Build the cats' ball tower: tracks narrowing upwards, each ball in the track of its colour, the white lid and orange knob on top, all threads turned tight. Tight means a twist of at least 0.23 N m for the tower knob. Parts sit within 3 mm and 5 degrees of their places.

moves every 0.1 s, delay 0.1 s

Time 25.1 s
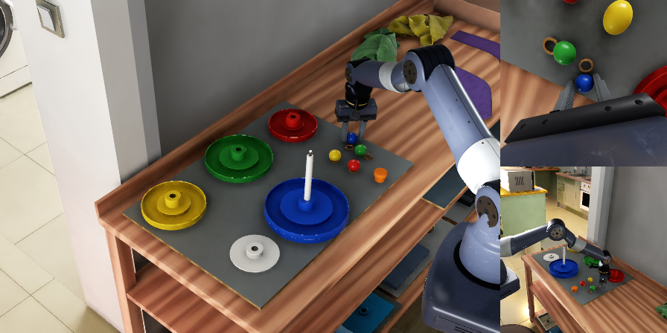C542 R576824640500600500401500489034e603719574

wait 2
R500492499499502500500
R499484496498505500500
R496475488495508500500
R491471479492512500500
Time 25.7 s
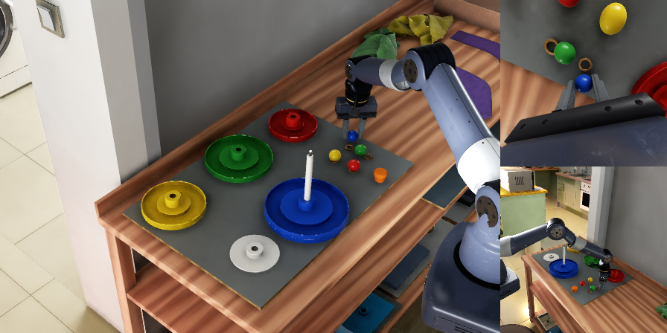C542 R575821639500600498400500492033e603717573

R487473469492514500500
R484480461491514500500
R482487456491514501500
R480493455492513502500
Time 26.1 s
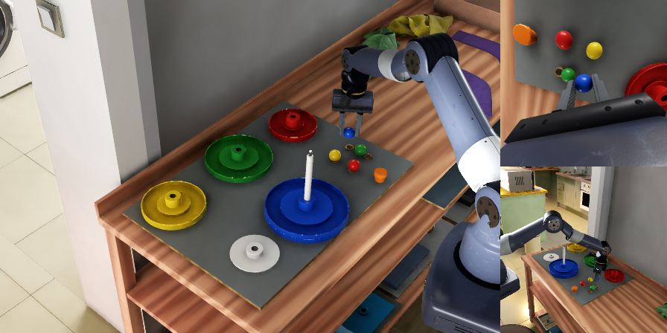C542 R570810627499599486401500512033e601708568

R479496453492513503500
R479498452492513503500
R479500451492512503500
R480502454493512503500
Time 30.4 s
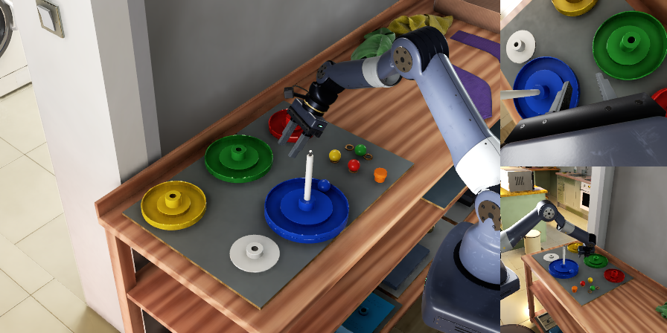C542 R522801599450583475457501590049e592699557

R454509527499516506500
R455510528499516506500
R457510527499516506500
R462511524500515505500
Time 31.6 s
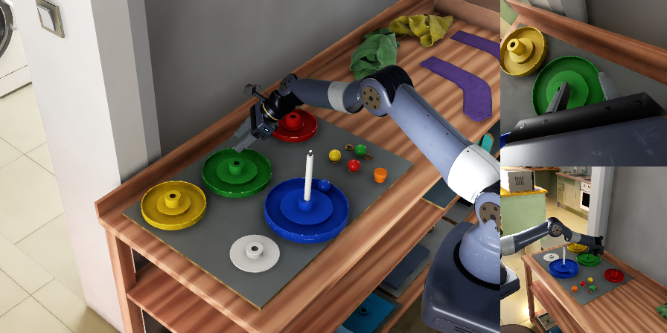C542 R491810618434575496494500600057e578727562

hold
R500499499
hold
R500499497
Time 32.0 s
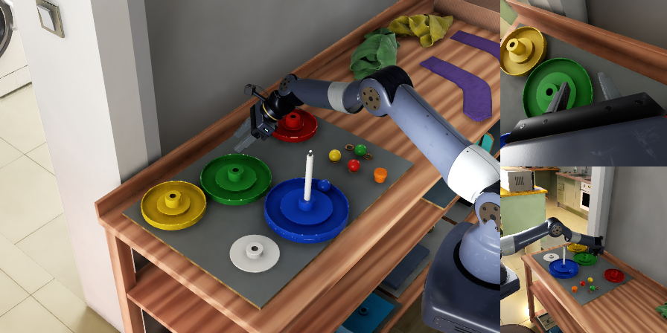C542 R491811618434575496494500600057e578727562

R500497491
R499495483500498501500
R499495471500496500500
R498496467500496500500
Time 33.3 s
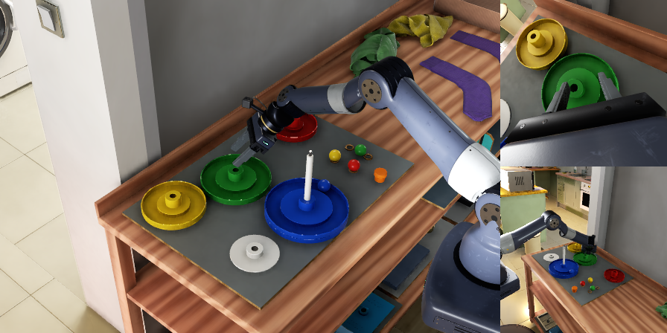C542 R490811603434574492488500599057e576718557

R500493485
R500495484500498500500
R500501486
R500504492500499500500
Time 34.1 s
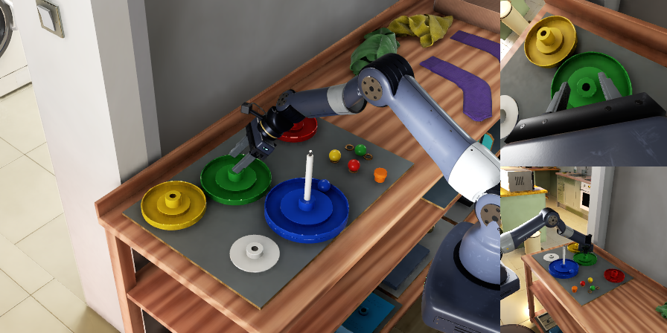C542 R490811596434574490485500599057e576714554

hold
R501503499
R501508499
R501515499
R501519500
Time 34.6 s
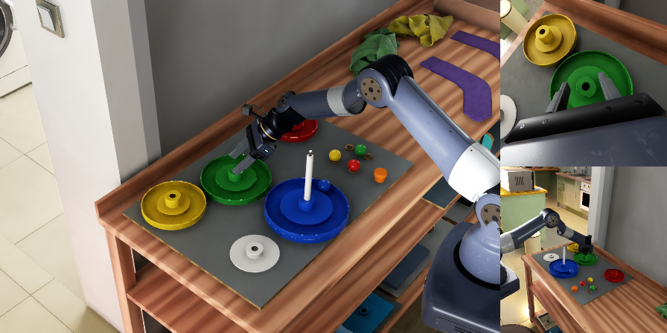C542 R490813596434574490485500599057e575716555

R501516500
R501511500
R501506499
R501504499
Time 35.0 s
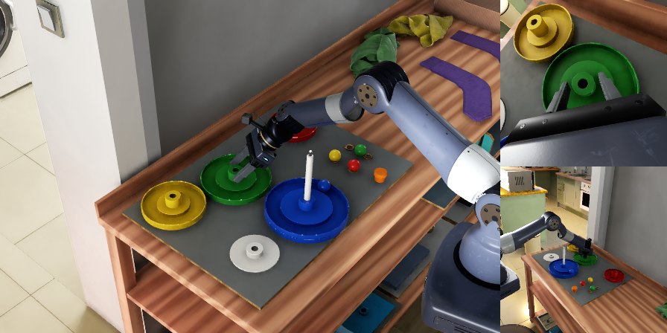C542 R490820596434574490485500599057e574720556

hold
hold
R500499500500500500480
hold
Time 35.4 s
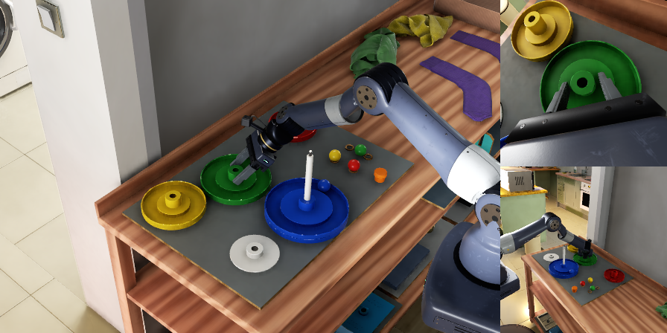C542 R490821596434574490485500599057e574721556

hold
hold
hold
hold
R501490499500499500496
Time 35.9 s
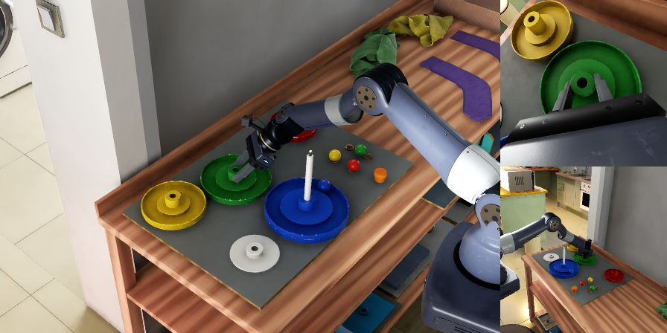C542 R490821596434574490485500599040e574722556

R501479499
R501464500500499500500
R502452499500499500500
R503445498500498500500
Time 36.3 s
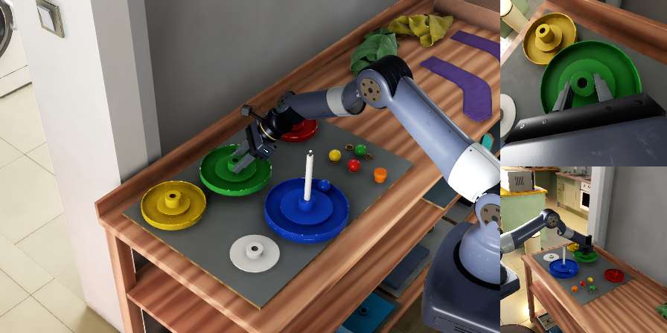C542 R490810596434575489483500599040e575716555

R504444497500498500500
R506443496500498500500
R509444494500498500500
R514447490500497500500
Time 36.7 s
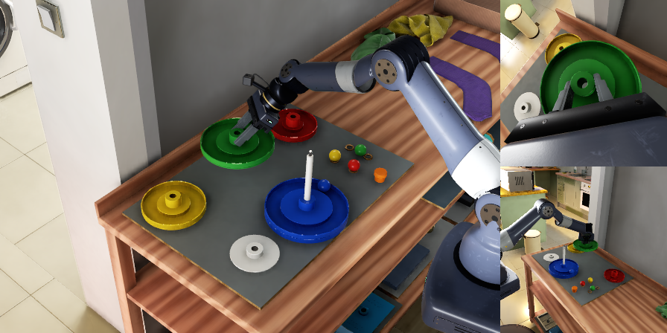C542 R492785595435575487481500598040e581701550

R519450487500497500500
R527454482500497500500
R533462477499497500500
R539474473
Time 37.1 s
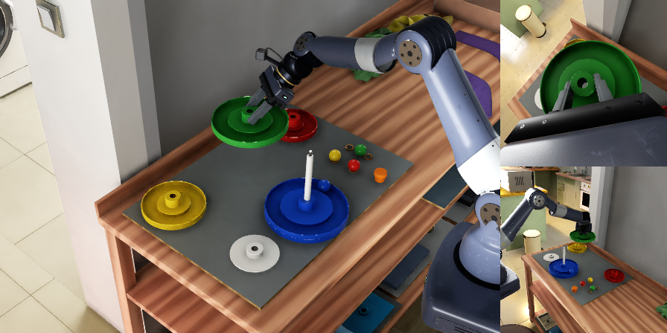C542 R502765588435575485477500597040e590686542

R544486471500498500500
R546495469500497500500
R546500469500497500500
R545505469
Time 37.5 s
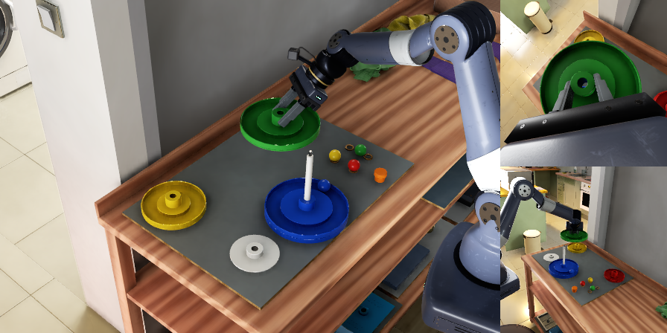C542 R521759576435574483474500597040e603672532

R543508471500498500500
R532511479
R518512489499498499500
R507508496
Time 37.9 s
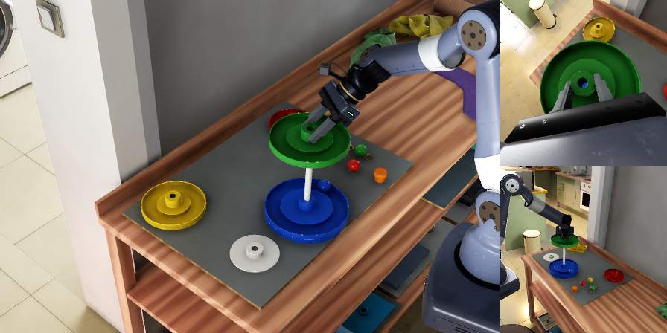C542 R537763565436574481472500596040e613665524

R502504499
R500502500
hold
hold
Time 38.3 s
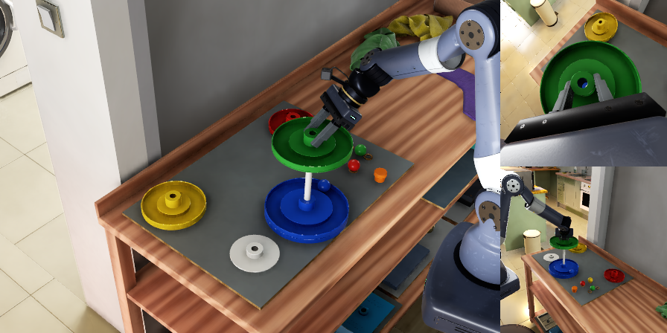C542 R537765565436575480471501596040e613666524

hold
hold
hold
R501500500
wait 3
R500505500
R499511500
R499514500
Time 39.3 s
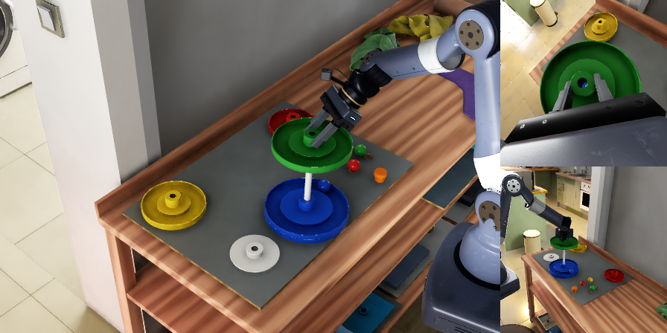C542 R537766565436575480471500596040e612666525

R500515500
R501517500
R501522500
R501531500
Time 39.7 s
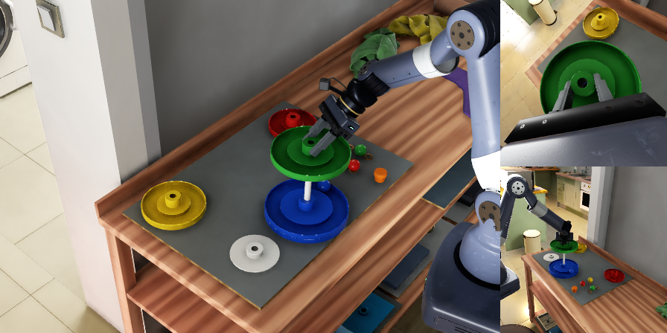C542 R537773565436574480470501596040e609668529

R501539500
R501541500
R501541500
R501541500
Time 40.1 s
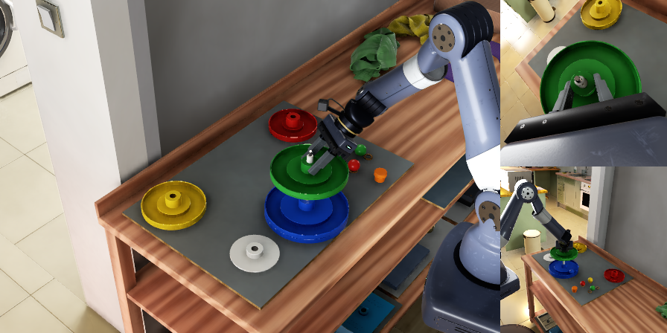C542 R537789565436574480470501596040e603675538

R501538500
R501528500
R501518500
R501510500
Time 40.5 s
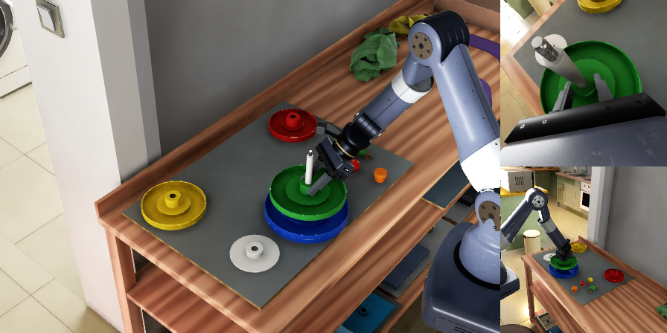C542 R537805565436574480471501596040e597685547

R501505500
R501502500
hold
hold
R501502500500500500516
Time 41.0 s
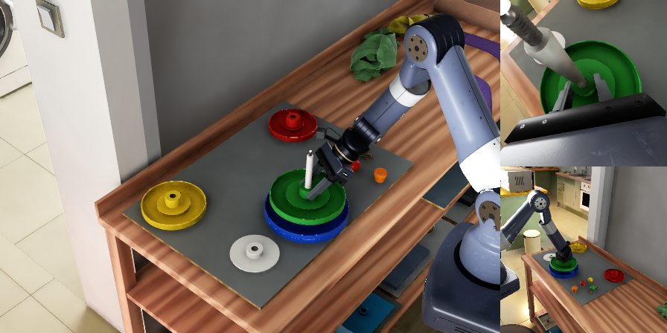C542 R537808565436574480471500596040e595687548

hold
R500501500
hold
hold
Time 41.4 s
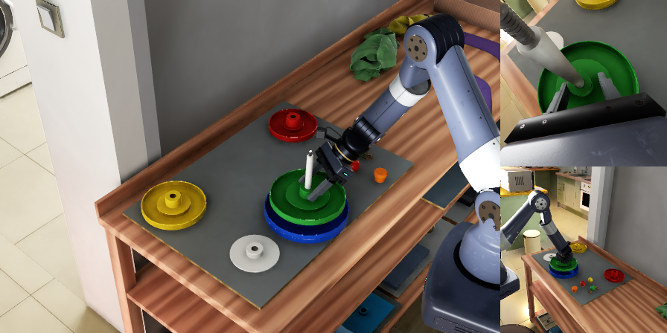C542 R537808566436574480471500596056e596687549

hold
R501493497500499499500
R503482497501499498500
R508466501501499497500
R517457504501498496500
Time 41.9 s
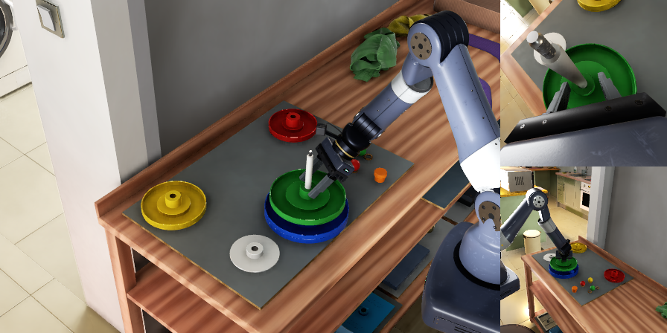C542 R538801566438576480470500595056e599681544

R531462508502497495500
R543476510502497494497
R550492513501497494500
R553505515501497495500
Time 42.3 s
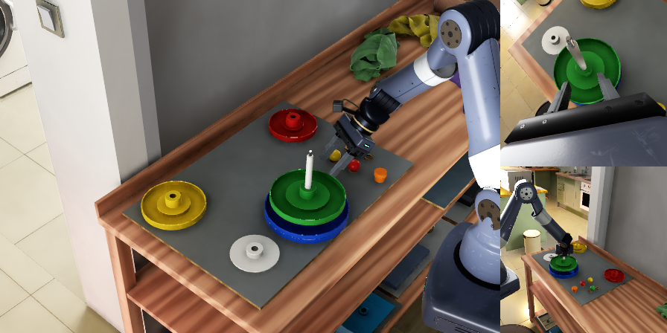C542 R552789569444580480466499594053e608674538

R552513520501497495500
R548517525502497495500
R540518532502497495500
R532518540502498495497
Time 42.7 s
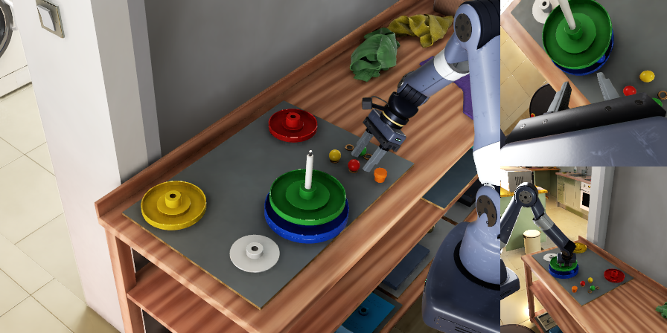C542 R574795580451585480462500593053e617675544

R521518547502498495500
R512518551502498496500
R504516553502498496500
R499515552502498496500
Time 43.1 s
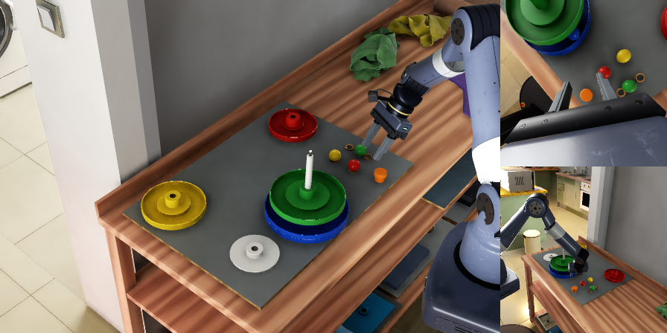C542 R581803601457588480459500591050e620685557

R497516551502498496500
R497517546502498496500
R498516533502498497500
R498513519
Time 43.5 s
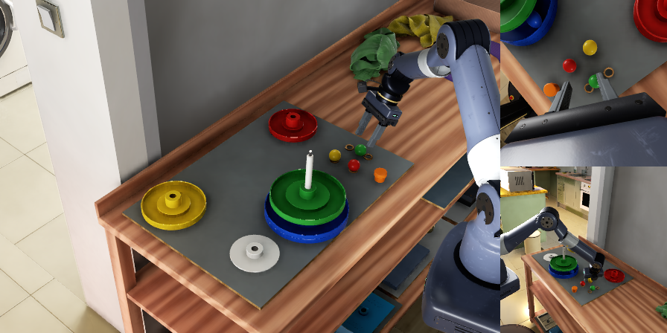C542 R580810622463591481456501590050e617700569

R499508508
R500504501501500500500
R500501499
hold
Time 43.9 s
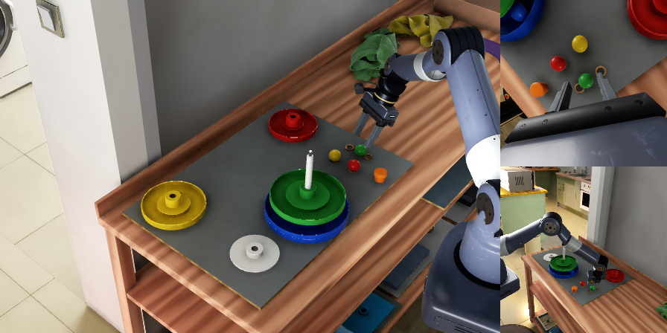C542 R580814626464591482455500589050e617706572

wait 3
R500499499
hold
hold
R500503499
R499508499
R499514500
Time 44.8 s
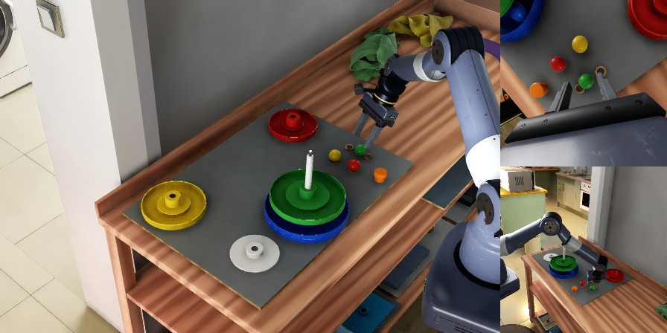C542 R580814625463591482455500589050e616706573

R499519500
R500516499
R500511499
R500506500
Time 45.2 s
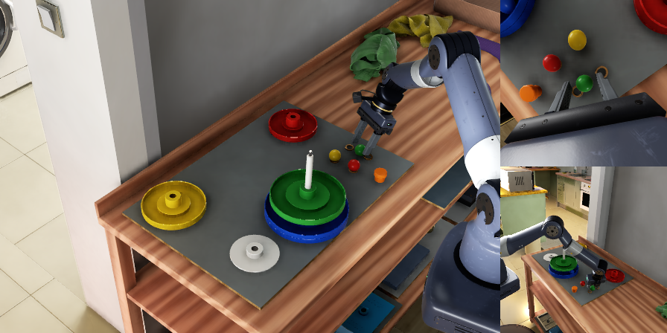C542 R579821626464591482455500589050e616711575

R500504499
hold
hold
R500499499500500500481
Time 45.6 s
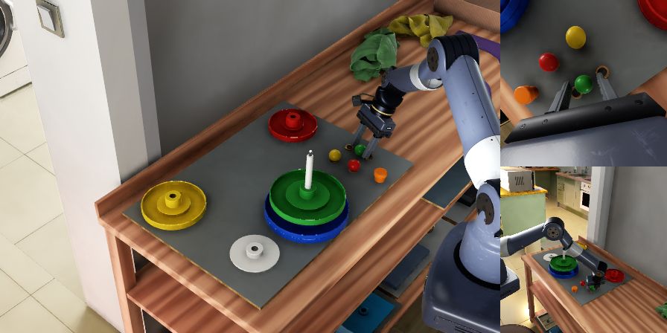C542 R579823626463591482455500589050e615712575

hold
hold
hold
hold
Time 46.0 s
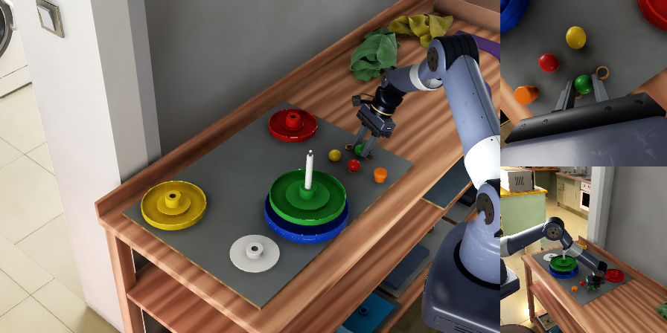C542 R579823626464591482455500589033e615712575

hold
R500491498
R498481495500499500500
R492471484500497500500
R486466473500496500500
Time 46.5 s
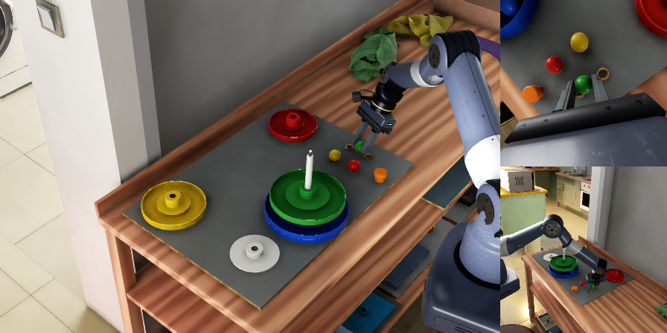C542 R578818624464591481454500589033e615709574

R481467464500496500500
R478473459500496500500
R476478456500496500500
R476481454500496500500
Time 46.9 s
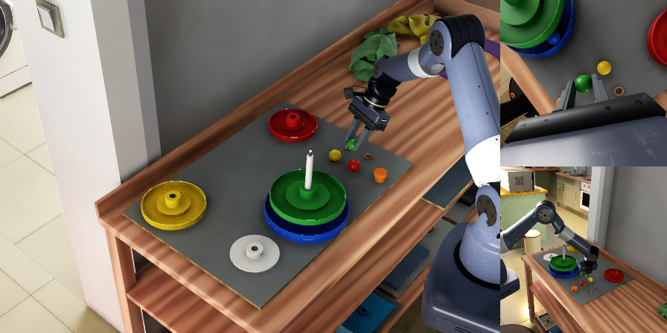C542 R570805608465591480449500586033e612694563

R475483452500496500500
R475486453499496500500
R475492454499495500500
R478499458500495500500
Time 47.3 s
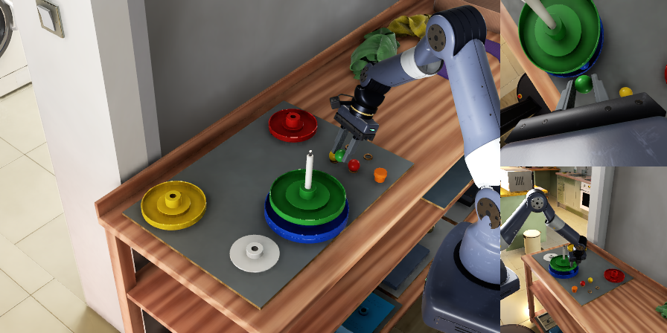C542 R559799587467591477444500583033e606683551

R485507471500496500500
R492512485
R497510495
R500504498
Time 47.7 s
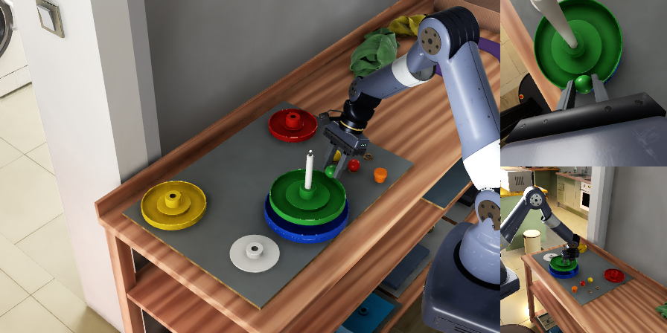C542 R553802576468592476440500580033e601682546

hold
R501501500
hold
hold
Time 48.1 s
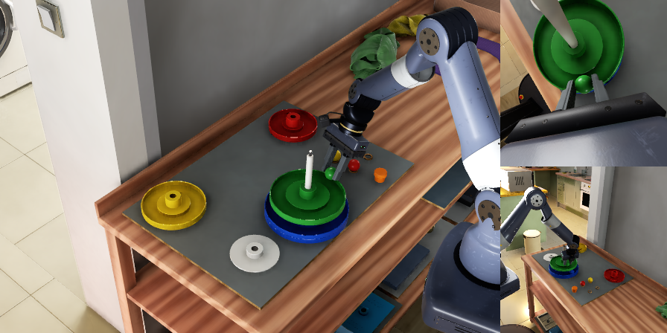C542 R553803576468592476440500580033e601682546

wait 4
R501500500
hold
hold
hold
R501505499
R500510498
R500513498
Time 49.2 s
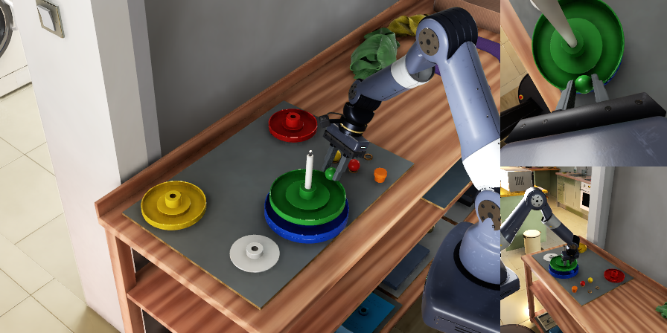C542 R553804576468592476440500580033e600683547

R500512499
R501509500
R501505500
hold
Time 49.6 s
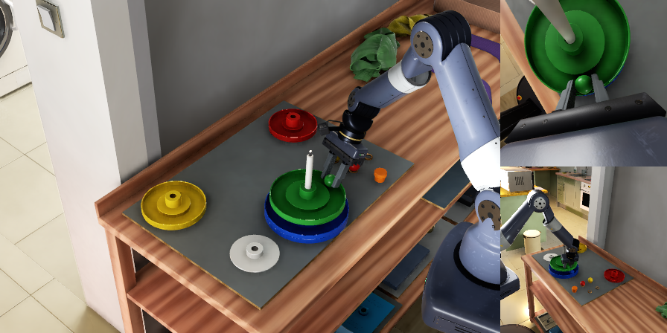C542 R553809576468592476440500580033e599686549

hold
hold
R500500500500499500510
hold
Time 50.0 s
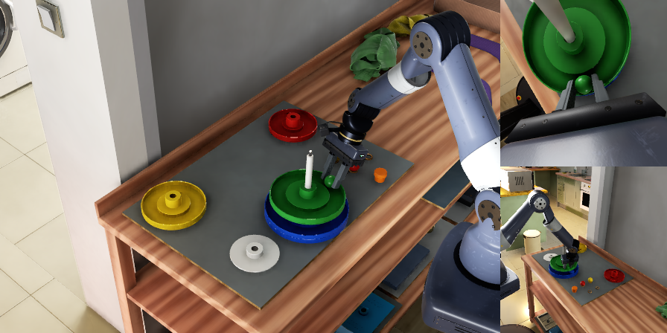C542 R553810576468592476440500580033e599686550

hold
R501499499
hold
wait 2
R502491501500501501500
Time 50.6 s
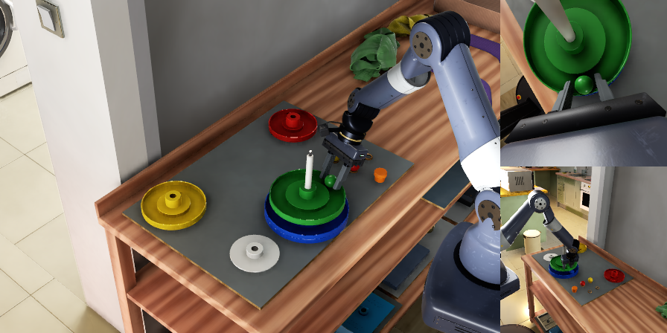C542 R553810576468592475439500579043e599686550

R503481503499503502500
R500468507498506502500
R494459511498508503504
R479462513498509504500
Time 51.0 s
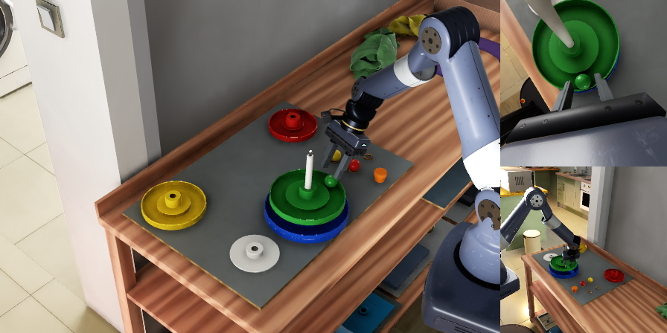C542 R553799578464590476445500583043e602682547

R464472514497510505506
R453486514497510505500
R448498512498508504500
R447506509499507504500
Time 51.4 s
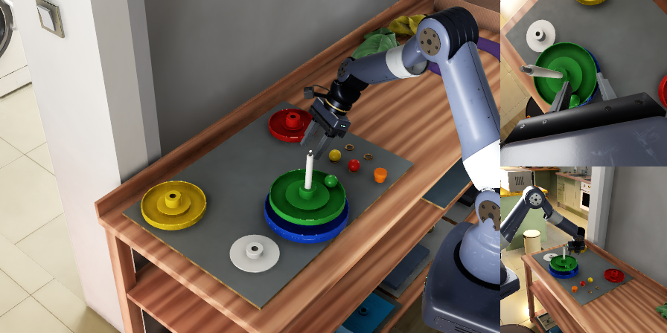C542 R536790584455587478457501590050e600681545

R446509507499507504505
R448510504499507504500
R446511501499507504500
R448510498500507504500
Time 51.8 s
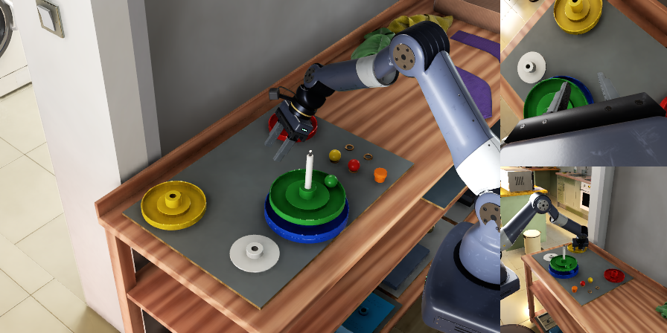C542 R512794586449584481467501594055e589691547

R448510495500507504500
R449509491499507504500
R449509489499507504500
R449510486500507505500
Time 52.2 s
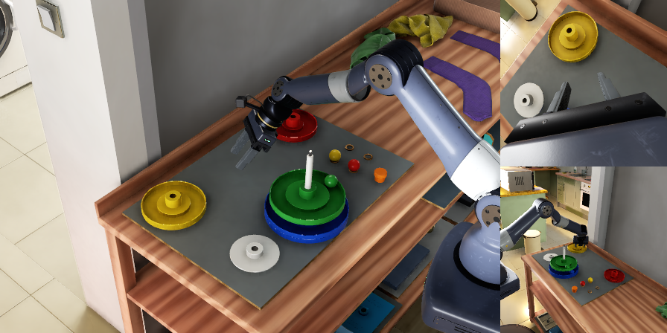C542 R489799583443581486477501597055e577701546

R451510484500507504500
R452509483500507504500
R452510482500507504500
R452512482500507504500
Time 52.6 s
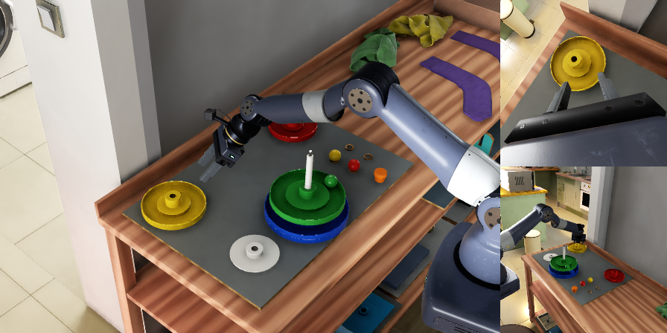C542 R467803576438578491487501599055e566712542

R457513484500506504500
R470513489500505504500
R483510494
R493506497501502501500
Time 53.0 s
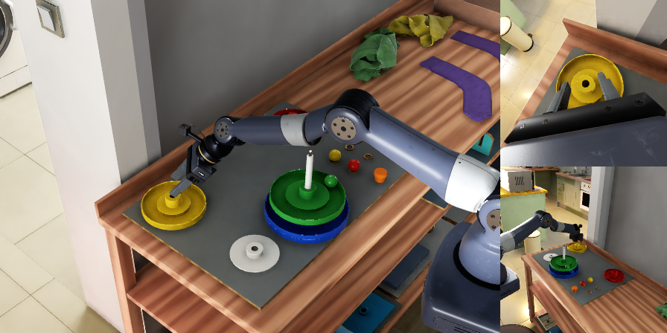C542 R451809570434575496495501600055e557726536

R499503499
R502501500
hold
R501500500
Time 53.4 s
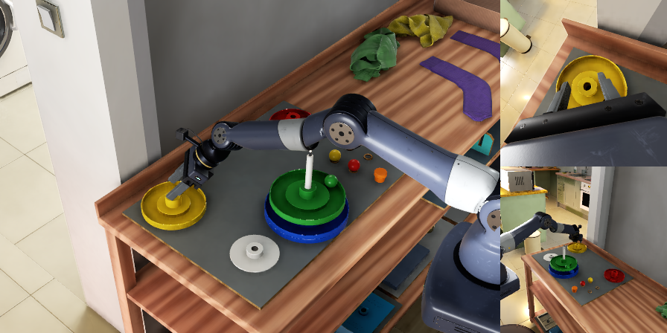C542 R450811569434575498497500600055e556728535

hold
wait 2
R501503501
R501508501
R501514501
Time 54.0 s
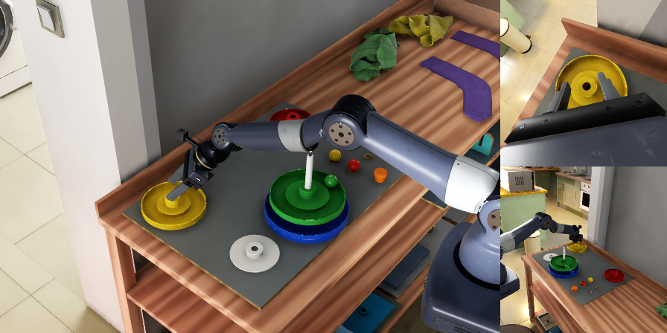C542 R450812569433575498497500600055e556729536

R500517501
R500515501
R501510500
R501506500
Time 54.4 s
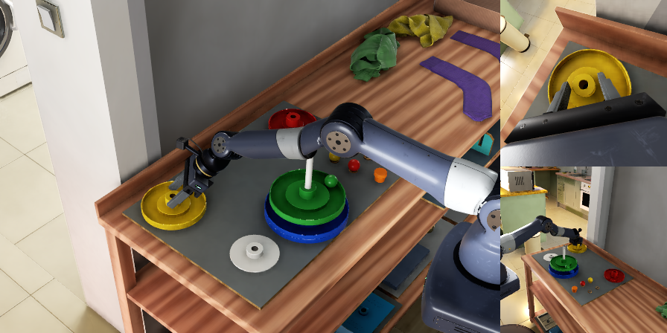C542 R449819570434575498497500600055e555735536

R501503500
R501501500
hold
R501499500500500500482
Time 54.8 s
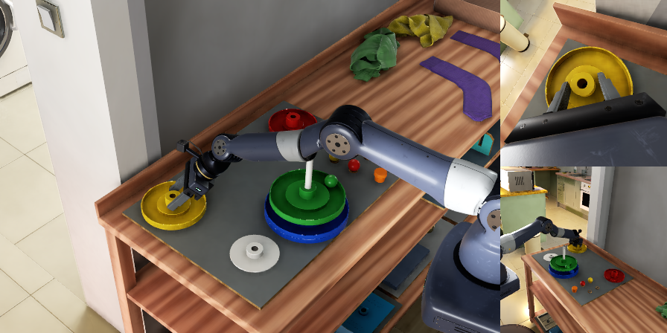C542 R450821570433575498497500600055e555736536

hold
hold
hold
hold
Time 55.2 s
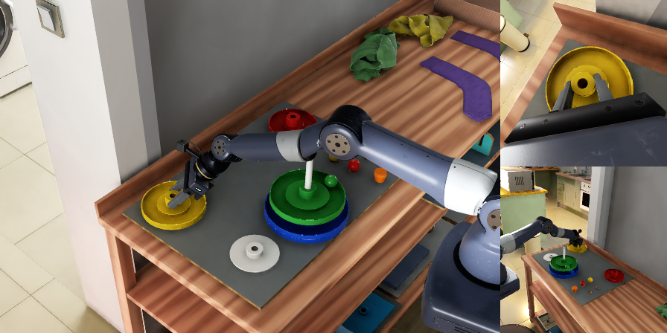C542 R449821570434575498497500600040e555736536

hold
R502491500
R503482499
R507468499500499501500
R514460499
R522454499500499500500
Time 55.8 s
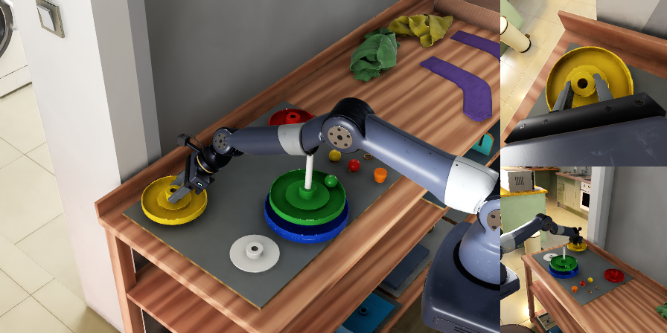C542 R451814569433574498496500600040e556729536

R527455498
R532458497499499499500
R536463497499498499500
R539465498
